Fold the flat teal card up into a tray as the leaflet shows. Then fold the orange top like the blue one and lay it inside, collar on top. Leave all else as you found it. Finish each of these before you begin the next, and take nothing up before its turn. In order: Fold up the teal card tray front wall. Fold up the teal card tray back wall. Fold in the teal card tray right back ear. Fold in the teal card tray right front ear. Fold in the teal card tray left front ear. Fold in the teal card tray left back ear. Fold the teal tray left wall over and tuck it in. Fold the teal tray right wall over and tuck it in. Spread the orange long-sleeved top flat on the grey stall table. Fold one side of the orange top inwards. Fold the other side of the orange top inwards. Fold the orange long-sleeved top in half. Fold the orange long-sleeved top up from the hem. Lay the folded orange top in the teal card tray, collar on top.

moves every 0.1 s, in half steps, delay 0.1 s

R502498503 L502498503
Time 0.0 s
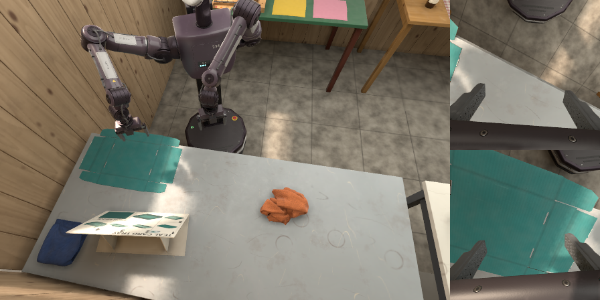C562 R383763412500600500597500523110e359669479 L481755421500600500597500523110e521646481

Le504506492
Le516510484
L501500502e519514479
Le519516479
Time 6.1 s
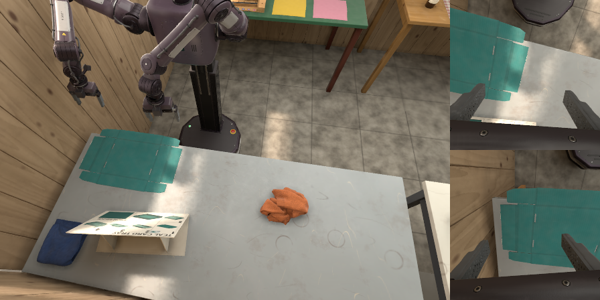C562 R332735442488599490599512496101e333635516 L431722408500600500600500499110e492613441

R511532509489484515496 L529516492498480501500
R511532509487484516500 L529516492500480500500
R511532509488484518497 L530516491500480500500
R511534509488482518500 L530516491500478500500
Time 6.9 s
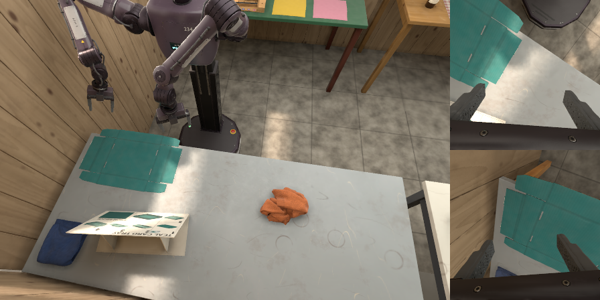C562 R337751445469589467591538517088e332638519 L442730403500600500595500532110e499616435

R517538510486480518496 L532518490498476501500e531530471
R517538510486480518500 L535520490500476500500e532532472
R517536510487480519496 L535520490500476500500e532534472
R514534510487480519500e480570499 L532518490500478500500e530534474
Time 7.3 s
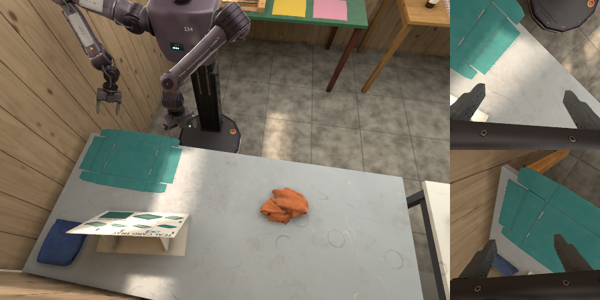C562 R340760447463580453581552525080e330643516 L449735400500600500588500548110e507622429

R513534508486480518496 L529518489499478498500e528534478
R513536508484480519500 L532518490499476498500e529536479
R514538510485480520497 L532520490500476500500e533536481
R517536510485480520500 L534520488498476501500e533538481
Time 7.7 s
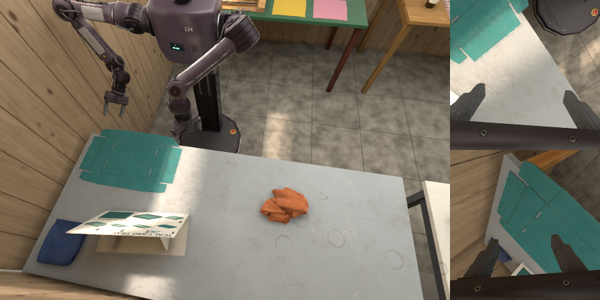C562 R343768449461570440569566531072e326661517 L456740398501600500577500563110e515629424

R519534509485480520496 L534520488498478501500e533538484
R519534509485482520500 L535520490500478500500e526530489
R517534507485482520496 L532520490500476500500e520522493
R516534508484480519500 L529518489500478500500e520526493
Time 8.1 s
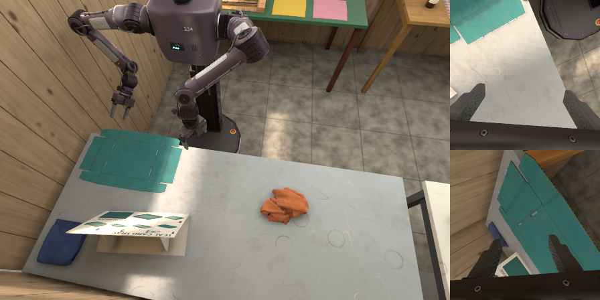C562 R346777451461557428553578532065e329682524 L463744395500600500565500576110e523637421

R517534510486482518497 L529518489500478500500e526534491
R519532509488482518500 L530516491500478500500e525530494
R519532509488482518497 L530518491500480500500
R517532510489484515500 L529518492500480500500
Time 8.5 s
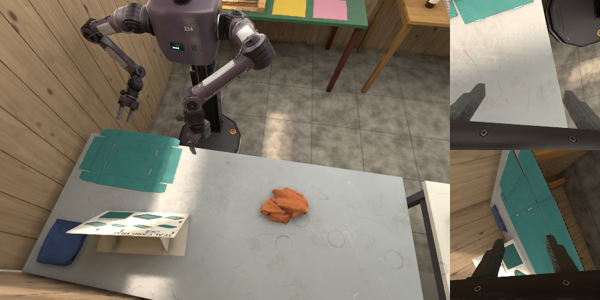C562 R350785452465543417537588530058e334696528 L469749392500600500550500586110e529643420

R517530510489484515497 L526516491500480500500
R516528508489484515500 L526516491500480500500
R516530508489484515497e534542517 L526514491498480501500
R516528508489484515500e539540524 L529514492498482501500e519520499
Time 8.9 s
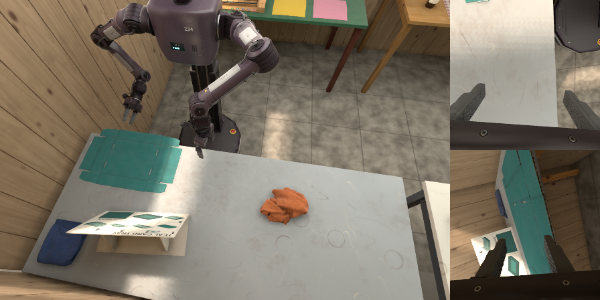C562 R353792454472531409522594526052e340706531 L475753390500600500536499593110e532646420

R517528510490486514497e539538521 L527516493500482500500e516522498
R517528510490486514500e542538517 L526516491500482500500
R514528510490486514500e544538513 L524514493499482498500
R510518507494490509500e530524508 L517508496500488500500
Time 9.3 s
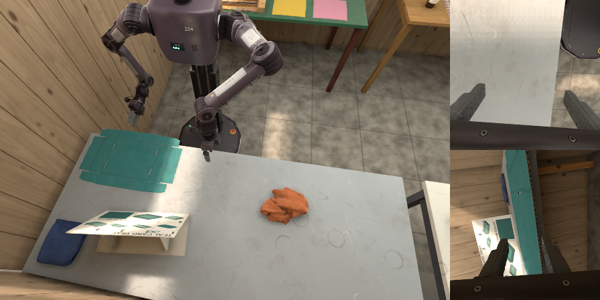C562 R356798456480521404508598519046e350715536 L480756388500600500523500597110e536650420

R505506504498496504500
hold
hold
hold
hold
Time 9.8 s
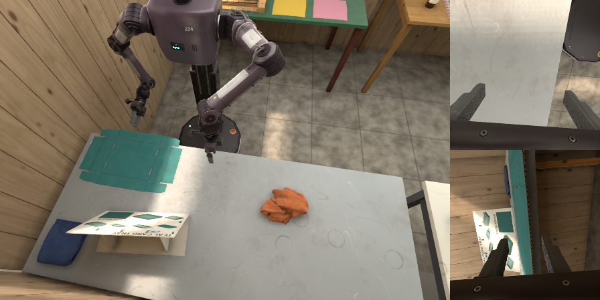C562 R357801457483517403503598517046e354718537 L482758387500600500517500598110e537651420

hold
R502496503 L503498505
hold
hold
hold
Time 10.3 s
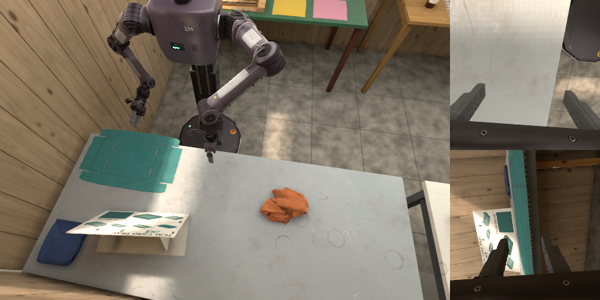C562 R358801457483517403503598517046e353718537 L482757387500600500517500598110e538651421

R500502486
R495504469e506508498
R492504461
R495506462
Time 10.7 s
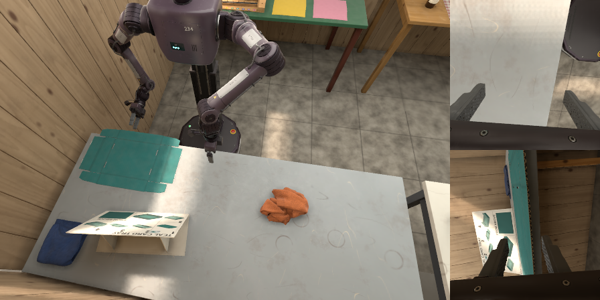C562 R357802452483517403503598517046e354719537 L482757387500600500517500598110e538651421

R493506459
R494506460
R495504462
R494504467
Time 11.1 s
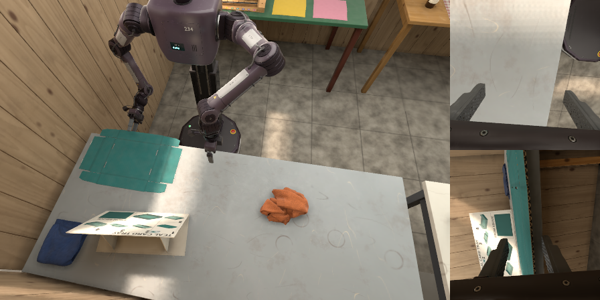C562 R355803443483517403503599517046e355721533 L482757387500600500517500598110e538651421

R496502483
hold
hold
R501498502500500500494
hold
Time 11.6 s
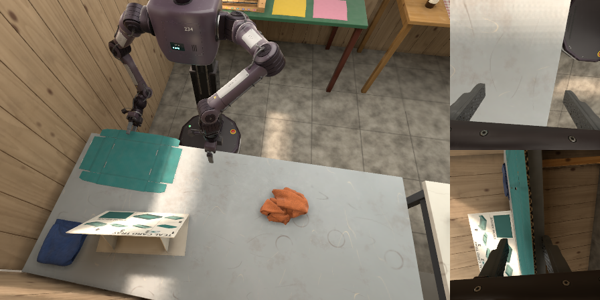C562 R354804439483517403503598517046e355722531 L482757387500600500517500598110e538651421

R503498500500500500494
R501498502500500500494
R501500502
hold
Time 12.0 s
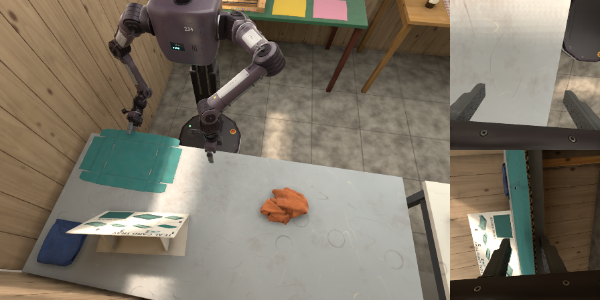C562 R354804439483517403503598517040e355722531 L482757387500600500517500598110e538651421

hold
R501498502500500500494
hold
R501498502500500500494
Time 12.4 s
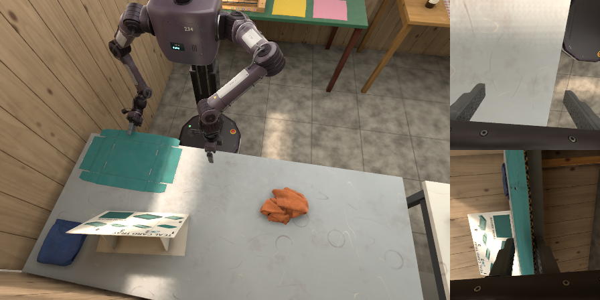C562 R354804439483517403503598517029e355722531 L482757387500600500517500598110e538651421

hold
R501498502498500501494
hold
R501498502500500500494
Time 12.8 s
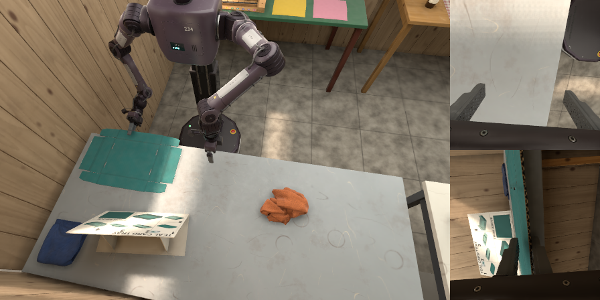C562 R354804439483517403503599517017e355723531 L482757387500600500517500598110e538651421

hold
R501498502500500500497
hold
R503498500500500500497
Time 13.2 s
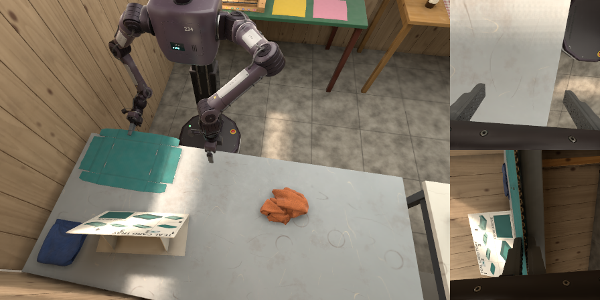C562 R354804439483517403503599517006e355722531 L482757387500600500517500598110e538651421

hold
hold
R501500502
hold
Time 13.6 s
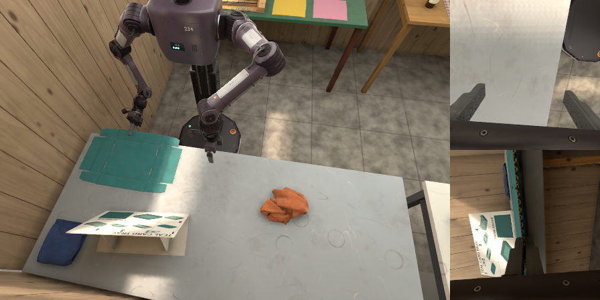C562 R354804439483517403503599516002e355723531 L482757387500600500517500598110e538651421

hold
Re502500506
Re511500519
Re518502529
Re521502529
